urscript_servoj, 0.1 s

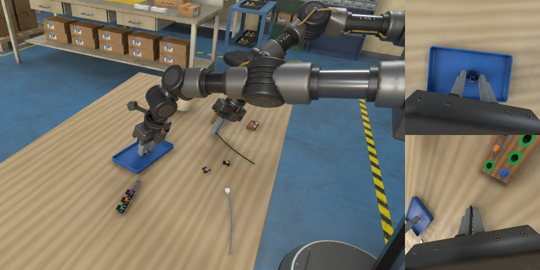R joints 91 -11 -129 64 -38 -3 -150, 639 72 22, 37 22 -90, -53 -75 -40, 4. L joints 81 7 -131 16 -42 32 111, 778 304 22, 33 -7 -94, -21 -98 0, 29. Torso joints 729. Camera 281 974 616, 35 -77 -54, -89 -46 8
servoj([1.5933, -0.1930, -2.2547, 1.1208, -0.6641, -0.0458, -2.6193]) # right
rq_move(245) # right
servoj([1.4139, 0.1294, -2.2927, 0.2836, -0.7405, 0.5539, 1.9419]) # left
rq_move(188) # left
set_torso([0.729])

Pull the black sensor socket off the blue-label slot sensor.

servoj([1.5942, -0.1935, -2.2544, 1.1204, -0.6649, -0.0448, -2.6192]) # right
rq_move(194) # right
servoj([1.4149, 0.1325, -2.2760, 0.2892, -0.7511, 0.5410, 1.9295]) # left
rq_move(163) # left
